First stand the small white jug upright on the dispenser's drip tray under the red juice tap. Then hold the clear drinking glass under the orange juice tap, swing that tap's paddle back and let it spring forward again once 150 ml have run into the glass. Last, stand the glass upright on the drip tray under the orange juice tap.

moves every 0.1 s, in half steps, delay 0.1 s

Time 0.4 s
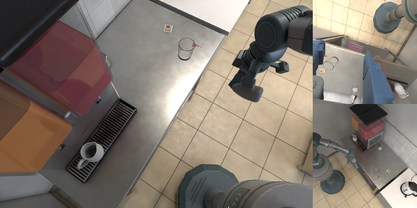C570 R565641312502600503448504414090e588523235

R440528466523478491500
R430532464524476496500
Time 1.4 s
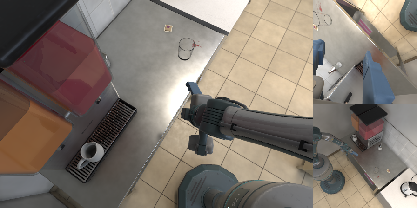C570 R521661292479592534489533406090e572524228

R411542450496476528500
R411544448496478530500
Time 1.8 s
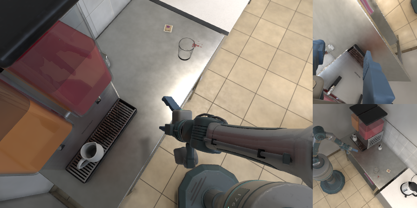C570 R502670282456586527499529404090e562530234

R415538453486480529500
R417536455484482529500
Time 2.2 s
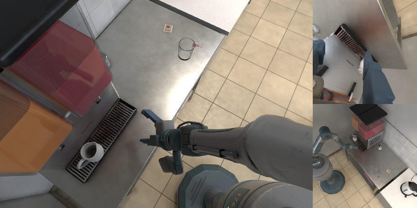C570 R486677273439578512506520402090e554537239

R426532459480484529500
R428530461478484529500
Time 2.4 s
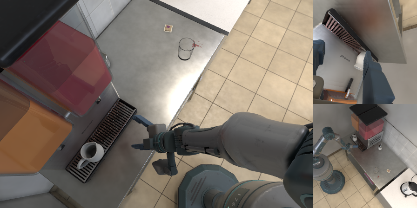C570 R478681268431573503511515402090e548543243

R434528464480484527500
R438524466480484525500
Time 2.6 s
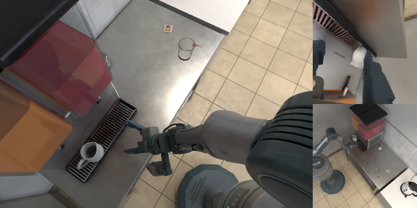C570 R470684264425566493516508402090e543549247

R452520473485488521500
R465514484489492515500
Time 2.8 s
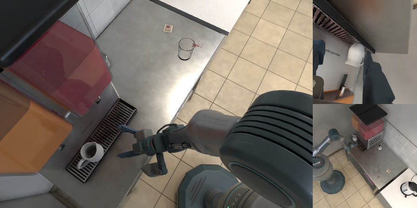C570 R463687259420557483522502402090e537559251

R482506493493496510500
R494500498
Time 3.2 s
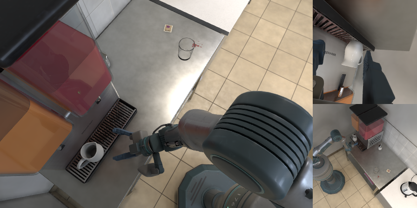C570 R460689258418553480523500403090e535563253

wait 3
R502496500
hold
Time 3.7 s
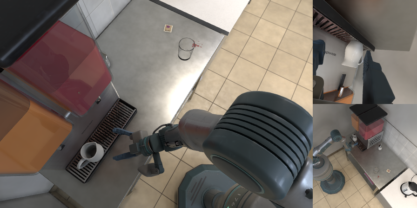C570 R460688259418553480523500403090e535563253

R502496498
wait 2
R490500495
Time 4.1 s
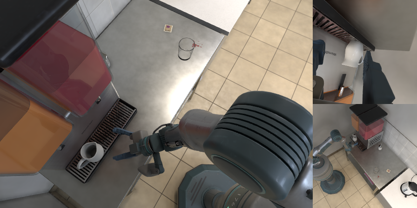C570 R461688258418553480523500403090e535563253

R477504491
R455510483
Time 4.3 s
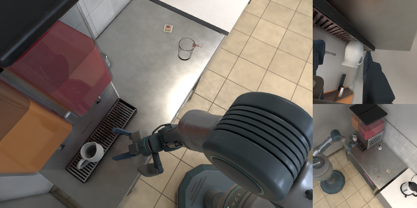C570 R459689258418553480523500403090e535563253

R441514480
R437514480
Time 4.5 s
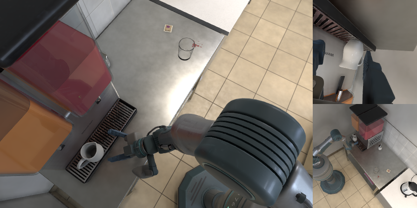C570 R454690256418553480523500403090e532564251

R443512482500500500500
R451510485
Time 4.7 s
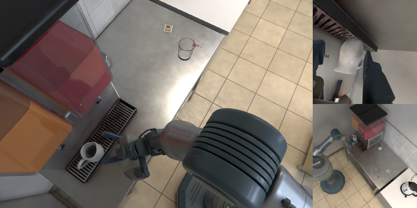C570 R445692254418553480524500403090e527568248

R459508489
R466506492
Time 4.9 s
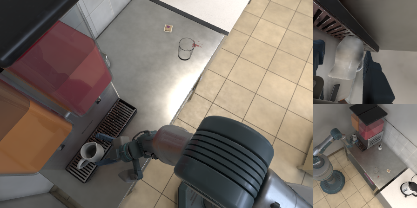C570 R442693253418554480524500403090e525570247

R474504492
R486500495
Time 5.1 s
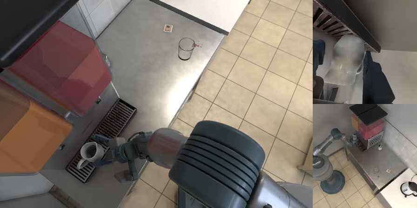C570 R438694253418554480524500403090e524571246

hold
hold
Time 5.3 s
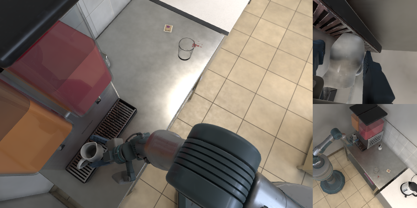C570 R437695252418554480524500403090e523572245

R504498500500500500473
hold
hold
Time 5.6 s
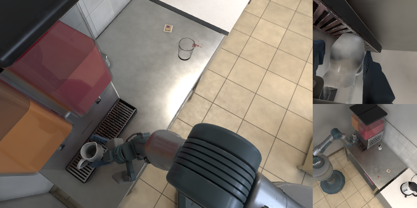C570 R437695252418554480524500403087e523572245

hold
hold
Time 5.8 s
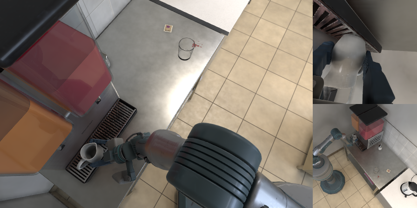C570 R437695253418554480523500403074e523572245

hold
R502486498
R504476496
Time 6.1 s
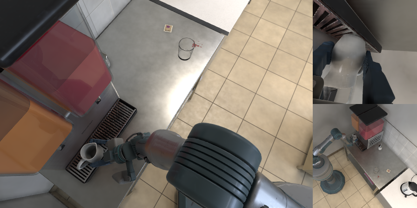C570 R437695253418554480523500403074e523572245

R504466496
R506468496
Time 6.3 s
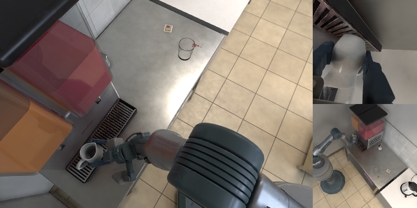C570 R437693252418554480523499403074e523571245

R504478498
hold
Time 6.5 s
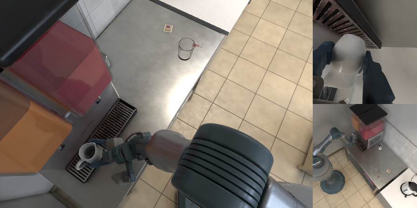C570 R438690252418554480523499403074e524568244

hold
hold
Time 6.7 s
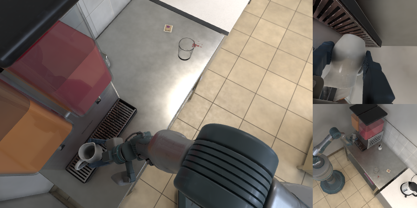C570 R437689252418554480523499403074e525567244

R507496514502506502500
R514496535502512502500
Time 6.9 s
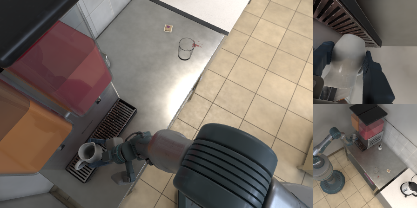C570 R437689252418554480524499403074e525567244

R522496560500522500500
R529496580500532500500
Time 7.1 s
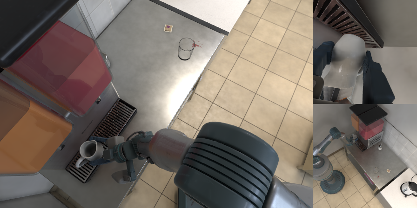C570 R438689255417553484519500402074e526567245

R534496594500536500500
R536496600500538500500
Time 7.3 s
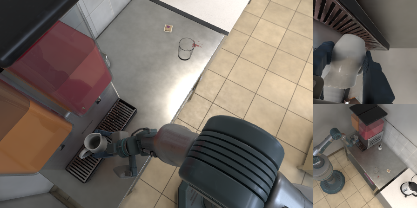C570 R442689266416553495505500400074e528566248

R538498603500540500500
R534500598502538500500
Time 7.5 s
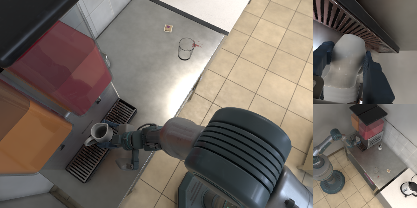C570 R445689274416554504495499400074e529566249

R523510582502530500500
R508520561502520500500
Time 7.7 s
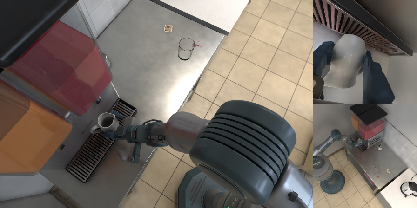C570 R448689285417553515481499402074e531566252

R500526532502512500500
R497522512
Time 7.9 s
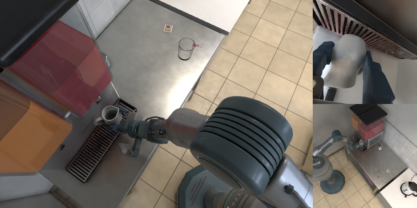C570 R450692292418554522474499403074e531569254

R500512498
hold
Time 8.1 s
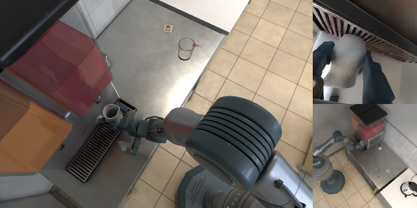C570 R449695294419553524472500404074e530572255

hold
R500502498498500500516
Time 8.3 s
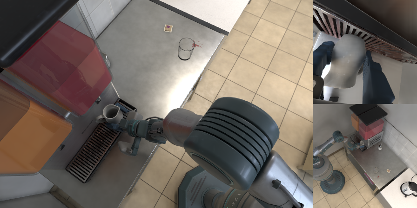C570 R449695294419553524472500404074e530572255

hold
hold
hold
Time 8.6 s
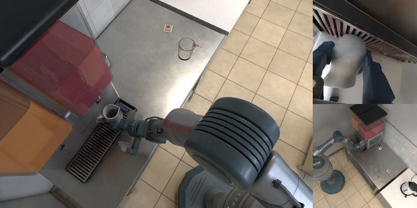C570 R449695293419553524472500404076e530572255

hold
hold
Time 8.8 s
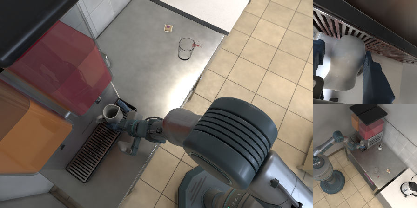C570 R449696294419553524472500404090e530572255

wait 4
R502496496
hold
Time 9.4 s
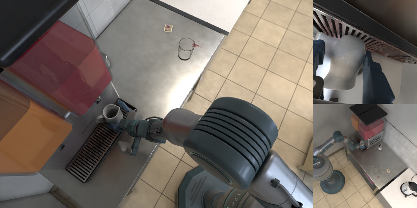C570 R449695293419553524472499404090e530572255

hold
hold
R515496491
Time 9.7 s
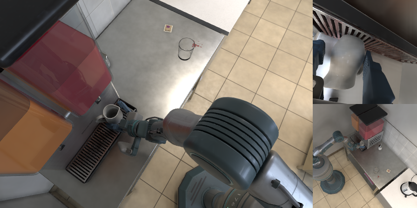C570 R449695293419553524472499404090e530572255

R533494482
R562486476
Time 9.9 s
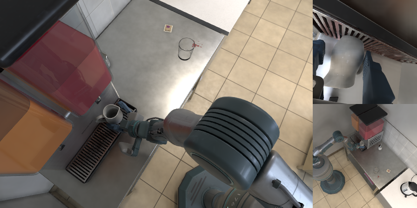C570 R451695292419553524472499404090e530572255

R581480479502502500500
R594480502502508500500
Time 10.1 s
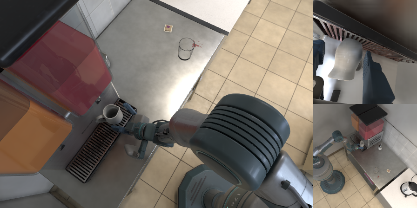C570 R460693289419553524471500404090e533567255

R596482530500516502500
R586488562500522504500
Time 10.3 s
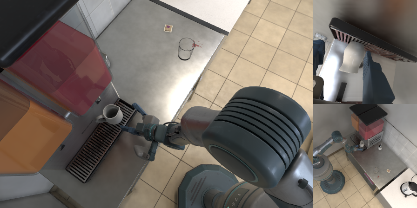C570 R468692291420553528468500405090e535565256

R577492581502526504500
R571494589502530504500
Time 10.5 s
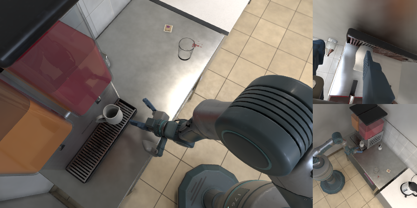C570 R477691298422552534460500408090e540564260

R571492589504532504500
R573492589504532502500
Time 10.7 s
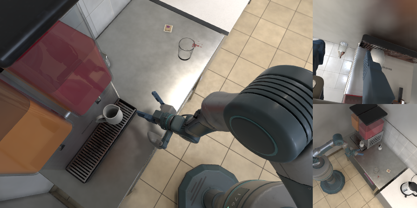C570 R486690310426550545448500415090e546564265

R573492589504530502500
R571492589504530502500
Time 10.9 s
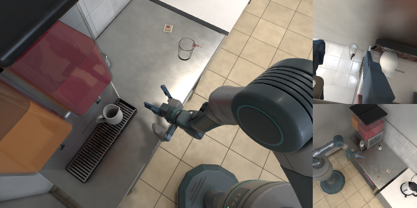C570 R492690317430549552441500419090e548565267

R571492589504532502500
R571490587504532502500
